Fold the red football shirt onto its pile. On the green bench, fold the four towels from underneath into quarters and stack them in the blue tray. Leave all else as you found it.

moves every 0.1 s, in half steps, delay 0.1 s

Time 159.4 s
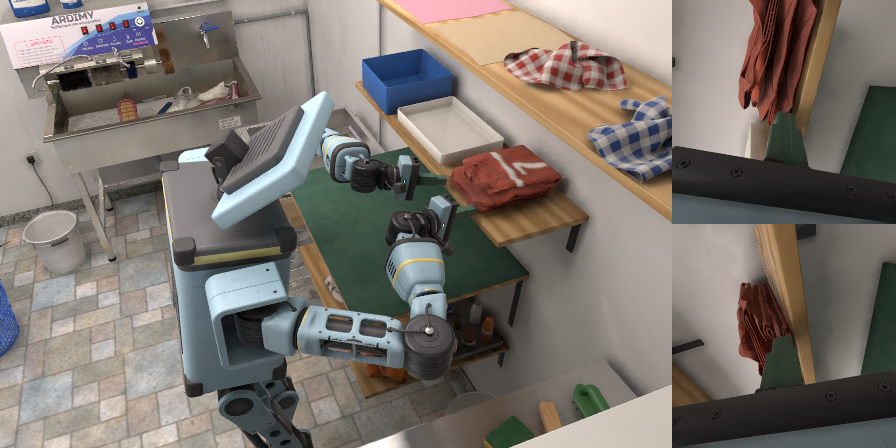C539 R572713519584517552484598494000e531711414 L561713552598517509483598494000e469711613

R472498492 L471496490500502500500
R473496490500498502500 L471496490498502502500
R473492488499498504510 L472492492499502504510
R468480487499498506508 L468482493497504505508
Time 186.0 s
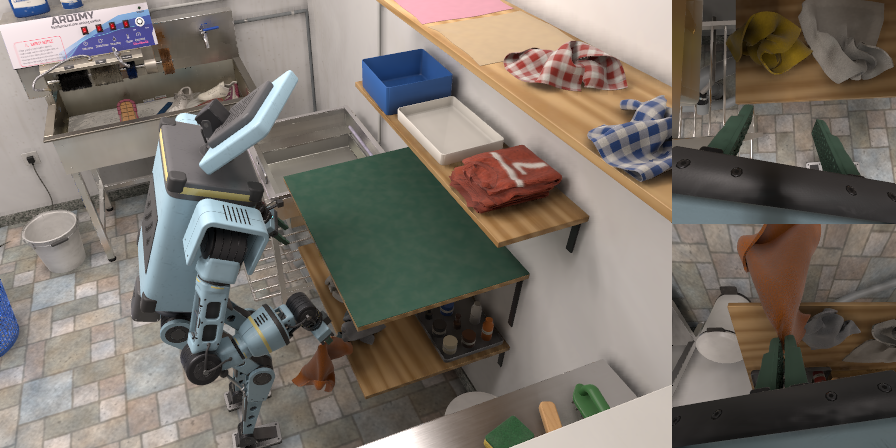C539 R476844527531593520444501583004e392800478 L433847658552584517509514401069e342781689

R500460500e503456493 L500460500e491466486
R498456500500500500500e504456491 L500458498e488466484
R498458500e504458491 L498458498e488468482
R496464499e504460491 L496462499e485472481
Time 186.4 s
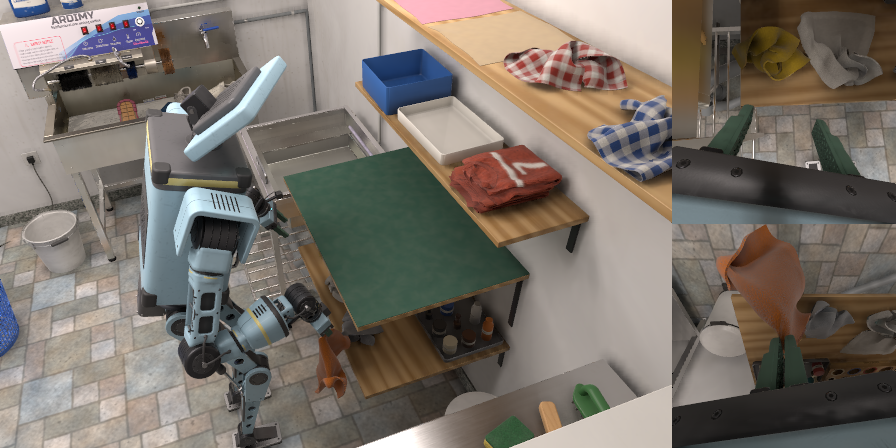C539 R476835527532593520444501583004e393791476 L433838658552584516509514401069e339773686

R496472499500500502500e504464491 L494474499500500502500e485478477
R493484497499500504500e502468491 L491488498499500504500e486484476
R491498496e502480491 L491498498e489496480
R493504497e501494494 L493504497
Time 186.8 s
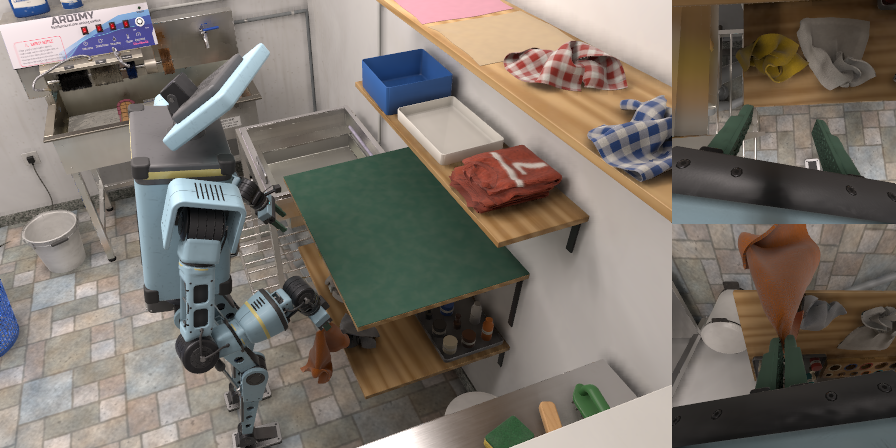C539 R475829527531593520444501583004e394783474 L432832658551584516509514401069e336768682

Re502502498
hold
R504494501500500500500
hold
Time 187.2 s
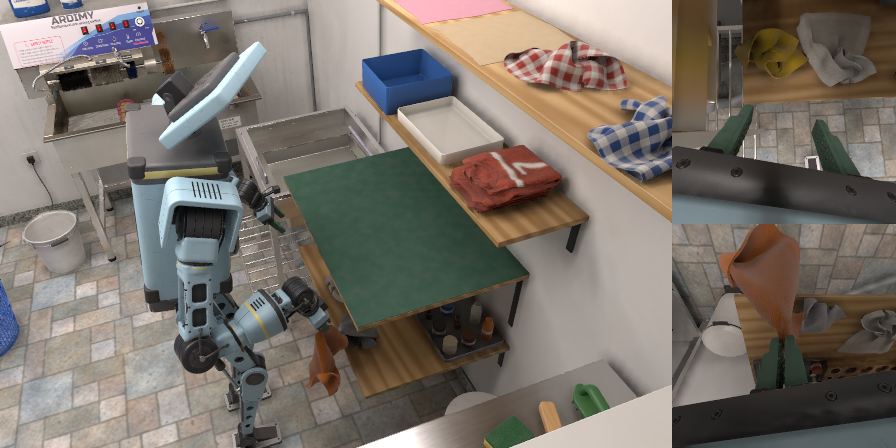C539 R474830527530594519444501583004e394783473 L431832658551585516509513401069e335769680

hold
hold
hold
hold
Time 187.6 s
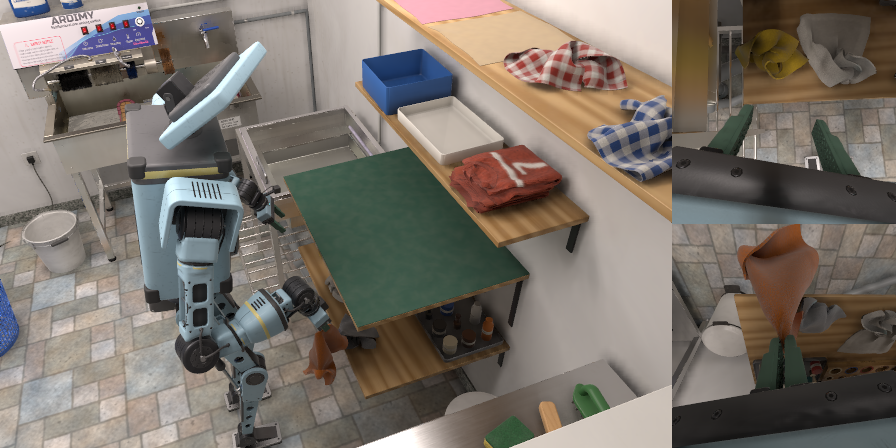C539 R474829527529594519444501583004e395783473 L431832658551585516509513401069e335768680

hold
hold
hold
hold
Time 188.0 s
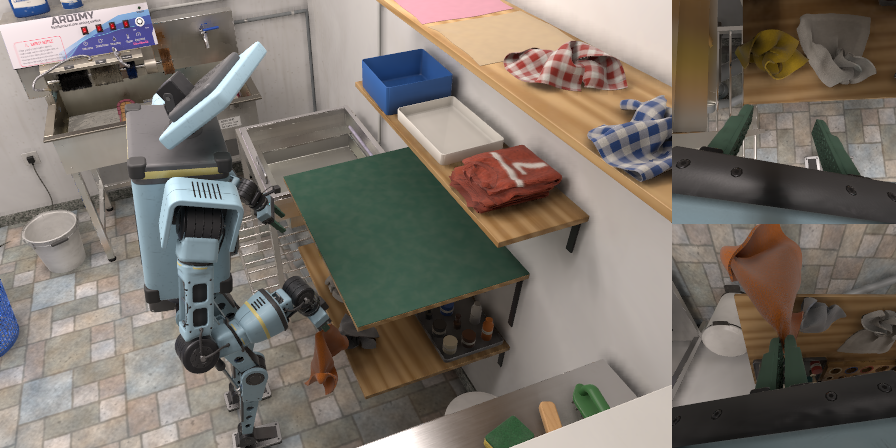C539 R474829527530594519444501583004e395783473 L431832658551585516509513401069e335768680

hold
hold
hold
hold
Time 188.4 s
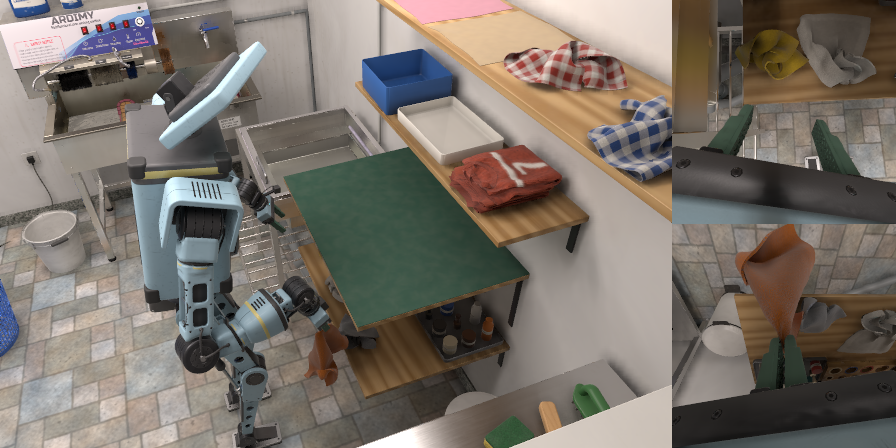C539 R474829527530594519444501583004e395783473 L431832658551585516509513401069e335768680

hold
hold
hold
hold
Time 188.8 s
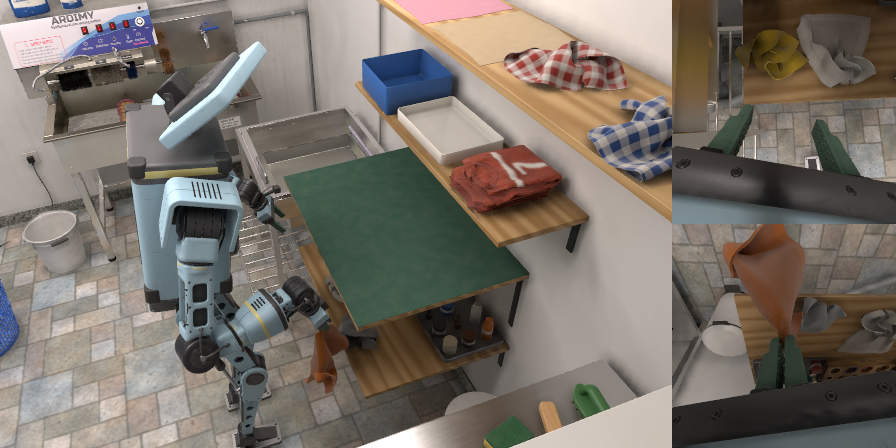C539 R474829527530594519444501583004e395783473 L431832658551585516509513401069e335768680

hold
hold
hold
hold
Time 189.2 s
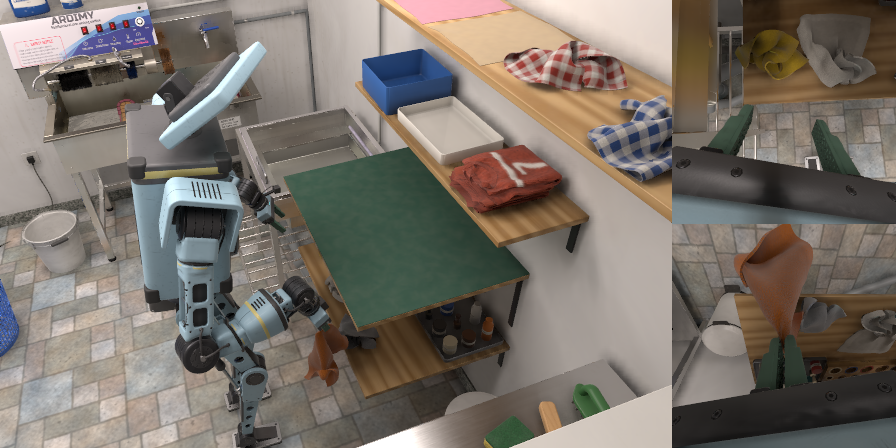C539 R474829527530594519444501583004e395783473 L431832658551585516509513401069e335768680

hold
R499488496503502503500 L498488502495500505500
R500474492504506509500 L497474507490500508497
R503458487508508517500 L499458513482502512500
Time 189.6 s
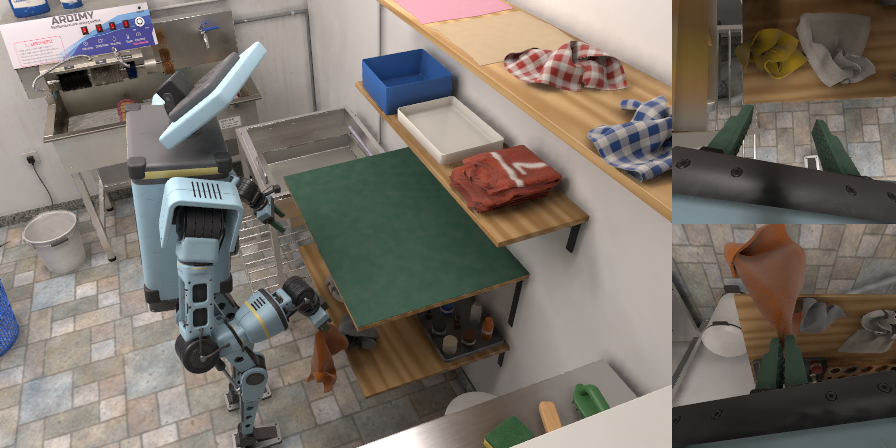C539 R474828526529594520444500583004e395783473 L431831658549586515509512401069e336768681

R504446483509508521500 L498450517477504517500
R504440481509508523500 L496444517478504519500
R504442483509510523500 L493442516478504519496
R504440483509510523500e545494492 L495442515475504518500
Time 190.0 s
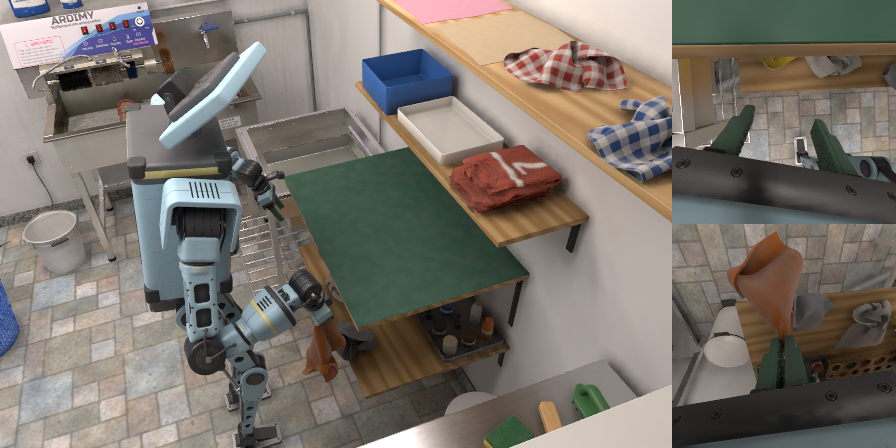C539 R475818523517596524450488586004e401782471 L431821661539592501507499400066e340759693

R507440484509510521500e554482474 L497442515475504518500
R510440490506512517500e558470458 L501440514479502517500
R511442493505514513500e559464454 L505438511483502514496
R514438497505514511500e558460456 L512434510488504509500
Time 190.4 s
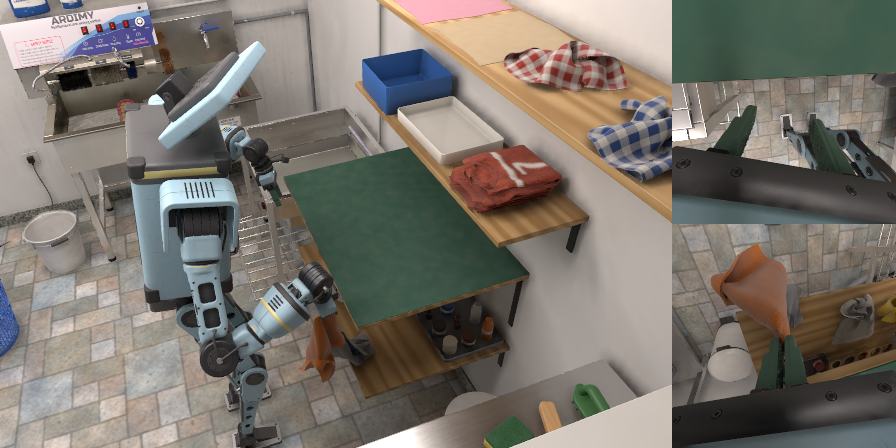C539 R476805520505596528460476588004e412779466 L430808665527595485506483402062e344747702

R514438499503516512500e559456460 L517434511491506506500
R515436501502516510500e557452463 L521430510495504505500
R515440501502516510500e553450463 L523434509495504505497
R515442505504516509500e554446465 L525436503495504505500
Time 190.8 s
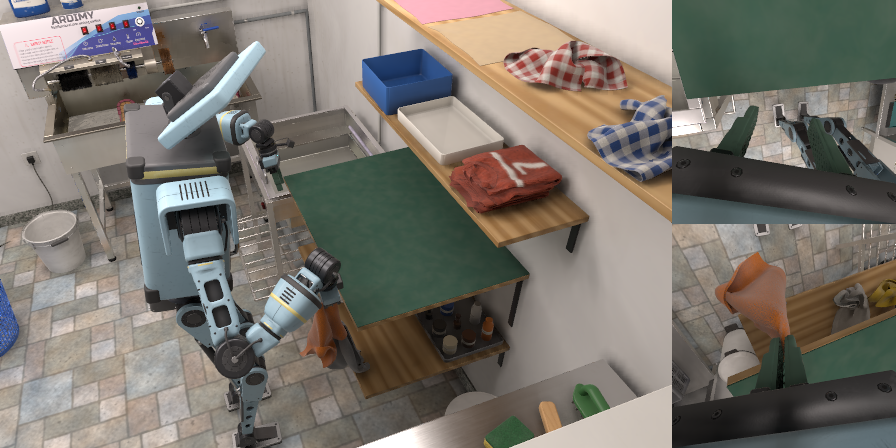C539 R479791520501595530472472592004e425769457 L434793667521595478504476403058e350741706

R516440509504516507500e553442470 L529436500497504503500
R517442513501518506500e554442477 L533442491500508500500
R520444518498518502500e556442485 L537446483504512499500
R524450523498518500500e556446494 L541456474508514498500
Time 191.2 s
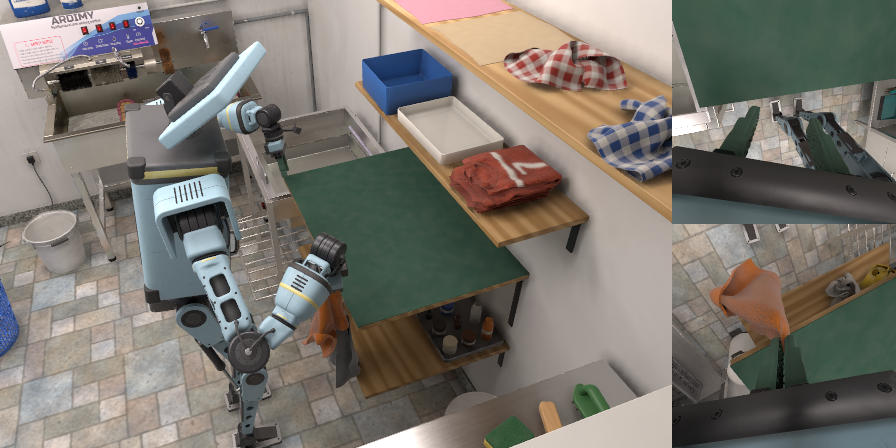C539 R482779521500595531485469594004e437757450 L440779667518595475501474403055e359743707

R527448527498518498500e558450503 L546458467511516495497
R525450529498518498500e556456512 L547460461511516493500
R524450532496518499500e558460520 L548460460511516493500e584490491
R524450532496518499500e557462524 L548460460511516493500e582468500
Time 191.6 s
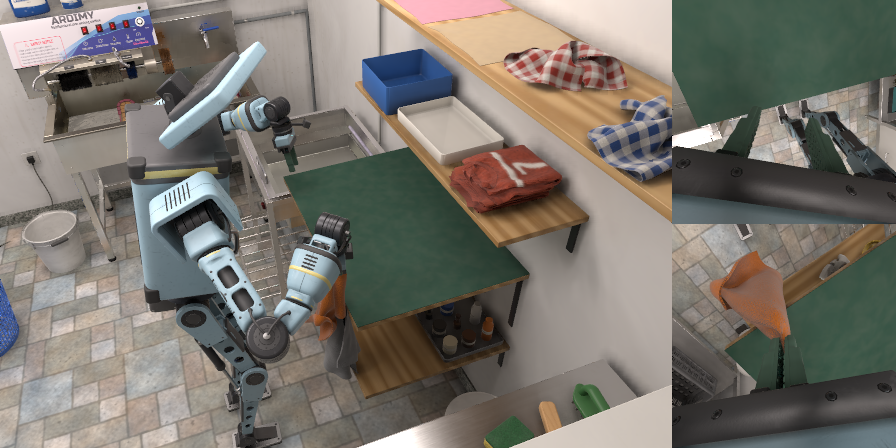C539 R487768527504596528497472596004e449746451 L449770660518596479489481402052e377748704

R525450531496520499500e555462527 L548462460511516495500e580460498
R525450531498520498500e552462529 L547460461511516495500e577458495
R524450532497518497500e548458530 L547460463511516493500e570452492
R518462525496514499500e538462524 L538470469509512494500e556460492
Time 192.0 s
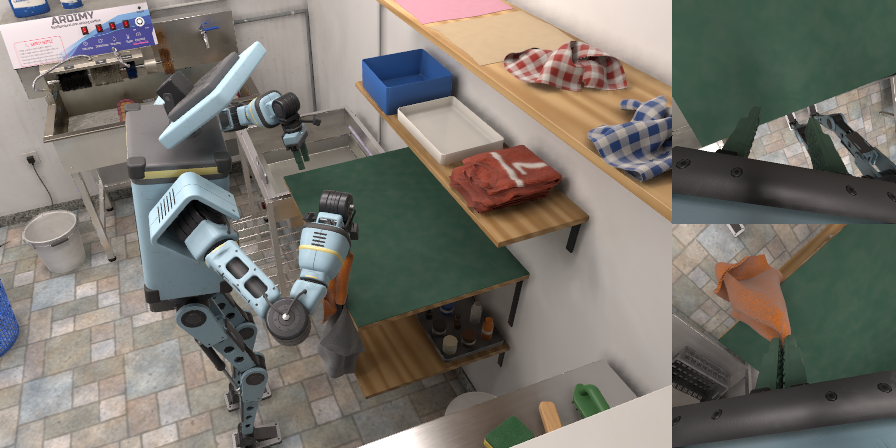C539 R493757534508597525511475596004e461738457 L460761651520597486476491403052e395740703

R514470517498510498500e526468517 L528476477505508497500e539474491
R506486509500506498500e512484508 L514488489502504500500
Re504494501
R500500500
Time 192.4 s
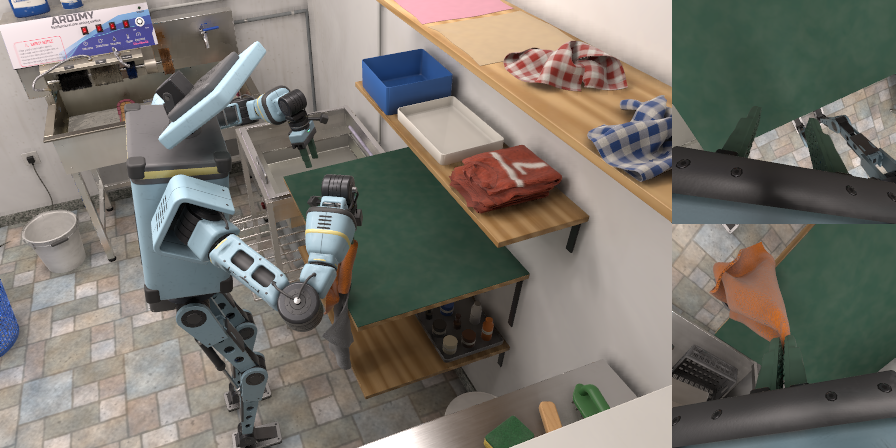C539 R496751538511597522518476596004e467731460 L466756646521597489470496405052e404734701

L498498500500500498500
hold
hold
L500502500
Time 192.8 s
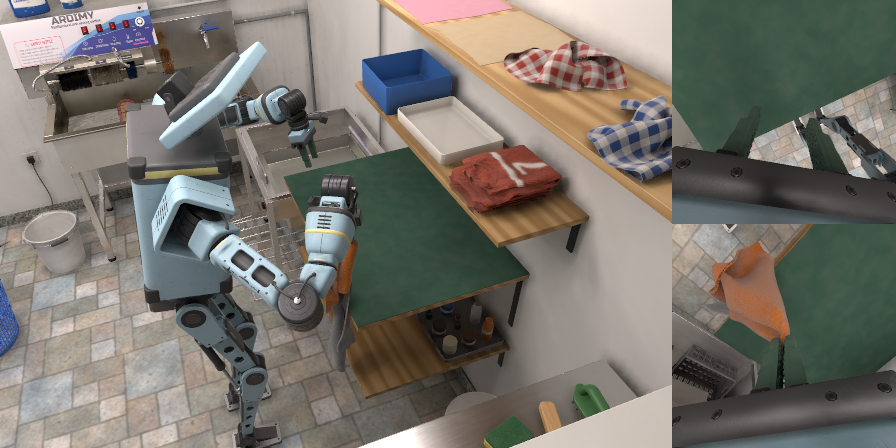C539 R496751538511597522518476595004e467731460 L466756646522597489470496405052e404734701

hold
hold
hold
hold
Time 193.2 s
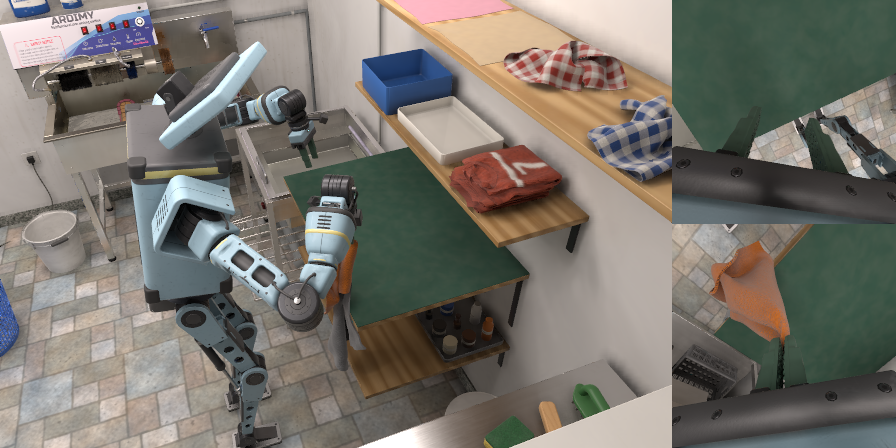C539 R496751538511597522518476595004e467731460 L466756646522597489470496405052e404734701

hold
hold
hold
hold
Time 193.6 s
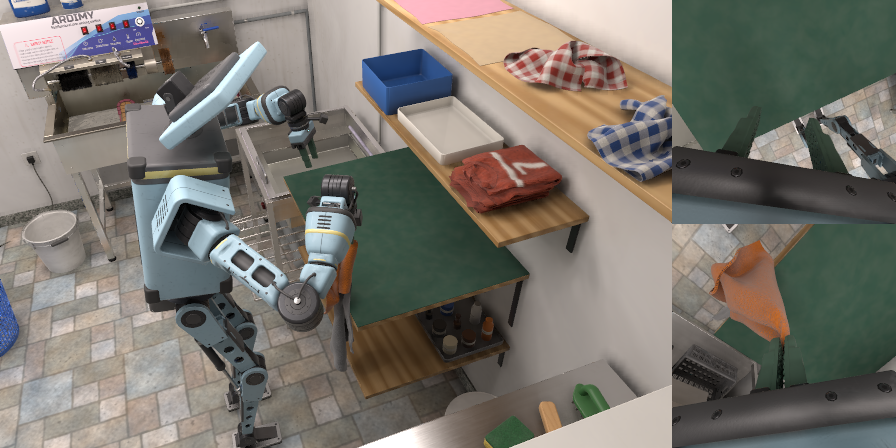C539 R496751538511597522518476595004e467731460 L466756646522597489470496405052e404734701

hold
hold
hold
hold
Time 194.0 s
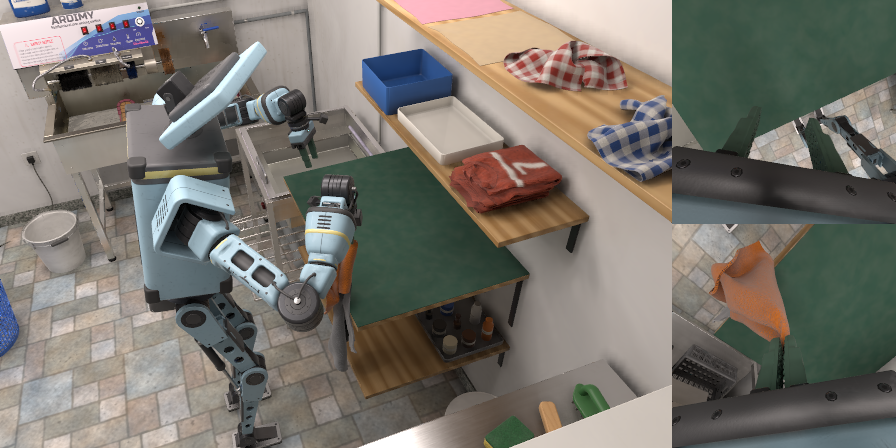C539 R496751538511597522518476595004e467731460 L466756646522597489470496405052e404734701

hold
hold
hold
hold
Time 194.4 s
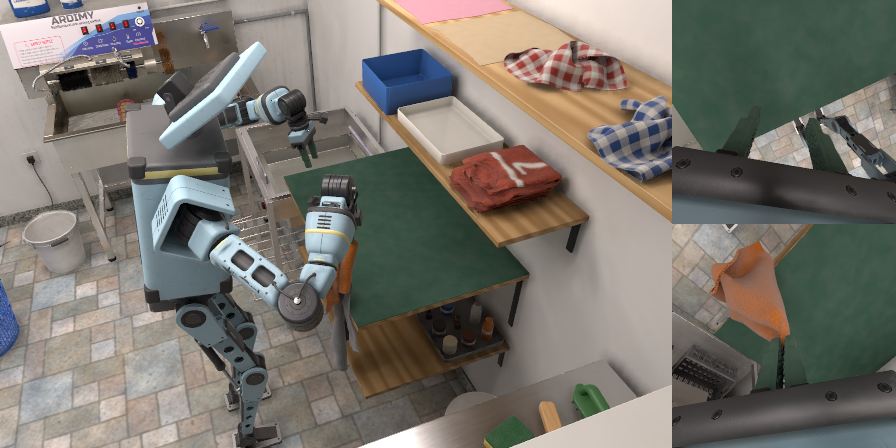C539 R496751538511597522518476595004e467731460 L466756646522597489470496405052e404734701

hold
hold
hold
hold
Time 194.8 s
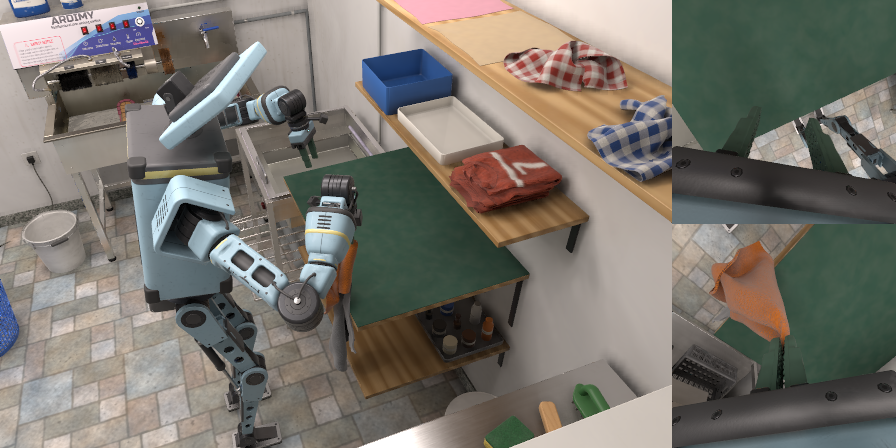C539 R496751538511597522518476595004e467731460 L466756646522597489470496405052e404734701

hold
L493504495500508498500
L486510491499516496500
L476518485497526497500
L471522480497532495500
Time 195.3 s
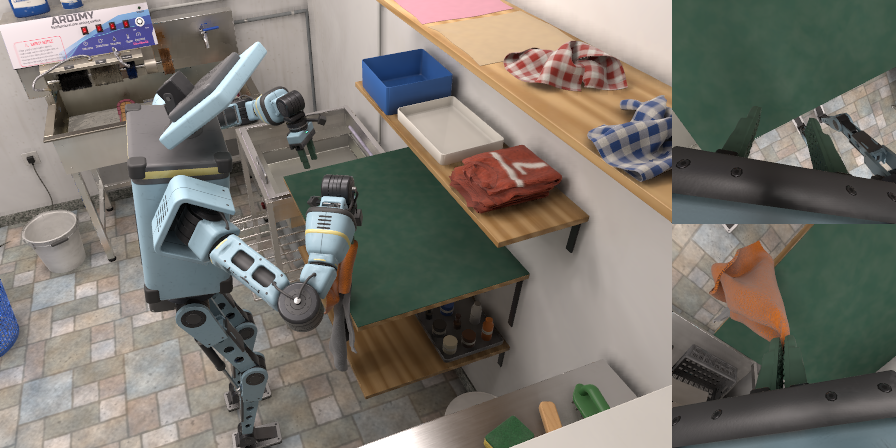C539 R496751538511597522518476595004e467731460 L464757645522597487464496407052e402735702

L467524479496534493500
L466524477494536493500
L466526477495536495500
L466526477497536495500
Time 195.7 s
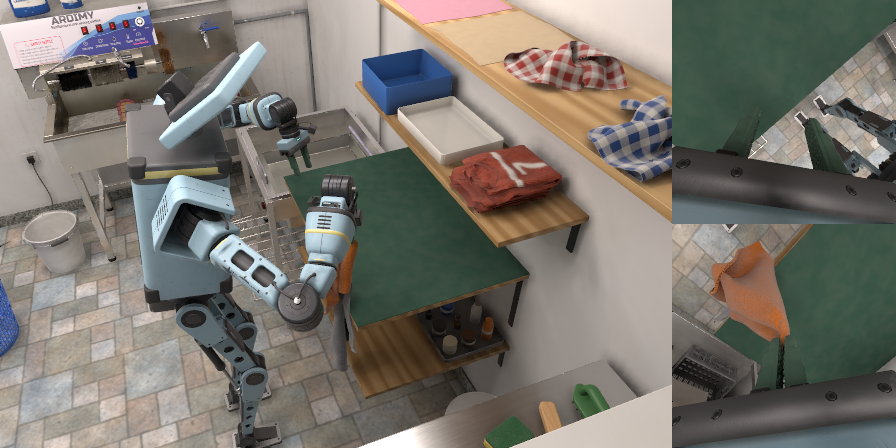C539 R496751538511597522518476595004e467731460 L458762641522595479442495419052e395738704

L465524479497534495500
L465524479494534493500
L467524479494536493500
L466524477496536493500
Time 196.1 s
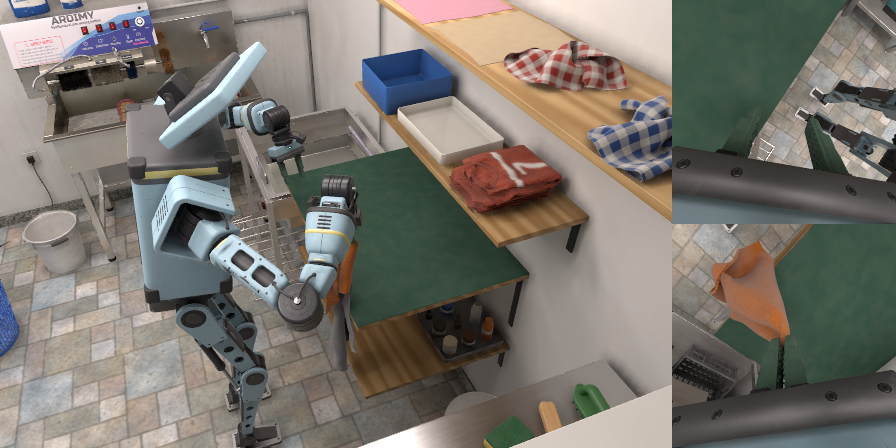C539 R496751538511597522518476595004e467731460 L450768636520593470422496437052e388740706

L464524477497534495500
L467524479497534495500
L472520484497528495500
L479514488497520497500
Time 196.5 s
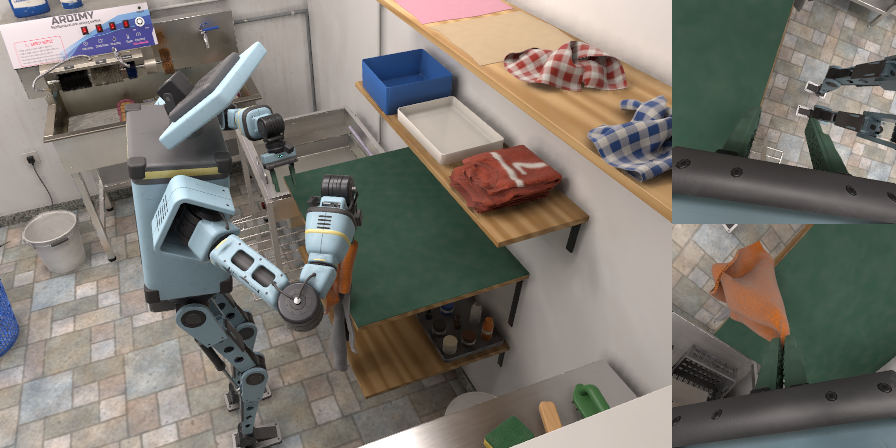C539 R496751538511597522518476595004e467731460 L443773631515591463408499460052e383741706

hold
L498502498
hold
hold
L500512490498500498500
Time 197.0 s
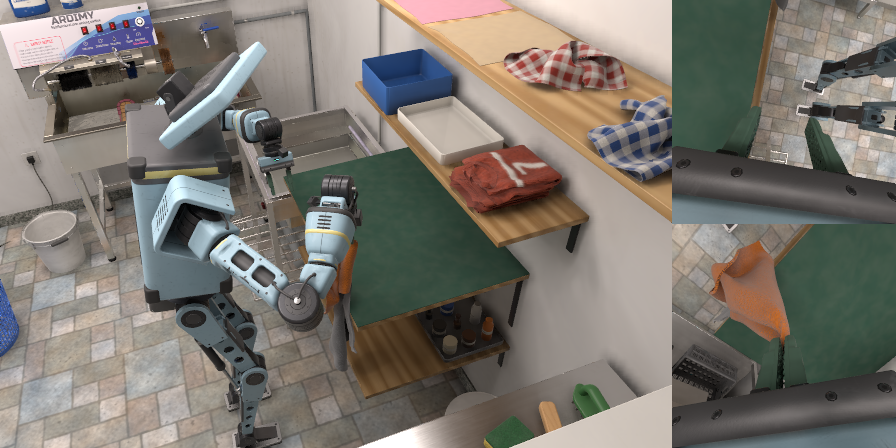C539 R496751538511597522518476595004e467731460 L440775630513591460405500468052e381742707

L499526478498500498505
L500542465497500497500
L500554455495498495506
L499560451495498495500
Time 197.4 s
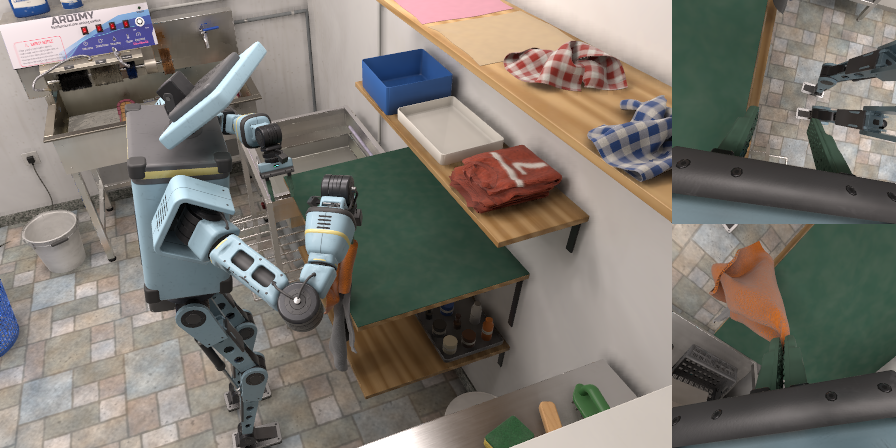C539 R496751538511597522518476595004e467731460 L440780625515590459405501468057e382746705

L500558453495498495505
L502558452495498495500
L504558452495498495504
L505558450495498495500
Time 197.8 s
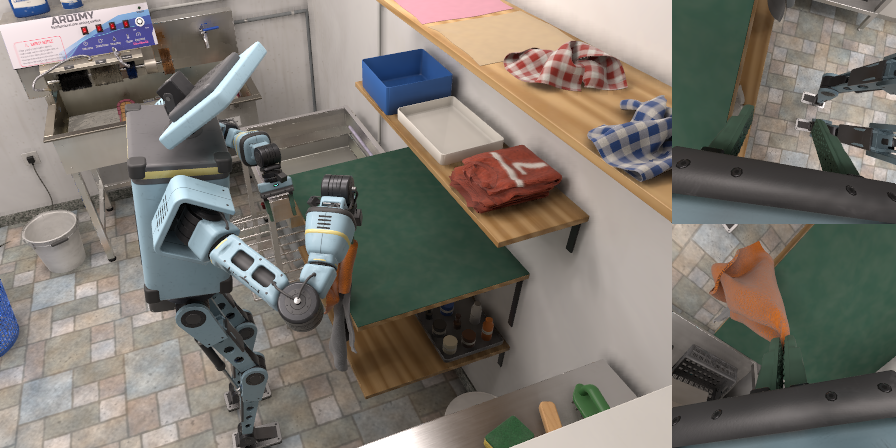C539 R496751538511597522518476595004e467731460 L440793615518588455406503467068e382756699

L507556451495498495505
L511556450493498495500
L513554450492498494504
L515554449492498494500
